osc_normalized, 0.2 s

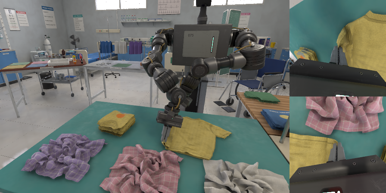R 687 -130 819, 30 -17 -94, 22 -94 24, 2. L 462 -118 851, 1 -40 -92, 39 84 -37, 3. Base. Camera 1306 -47 1277, -89 -25 -37, -27 96 0

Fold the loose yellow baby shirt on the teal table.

[0.002, 0.030, 0.012, -0.024, -0.020, -0.054, 1.00, 0.008, 0.073, 0.020, -0.045, 0.053, 0.094, 1.00, 0.000, 0.000, 0.000]
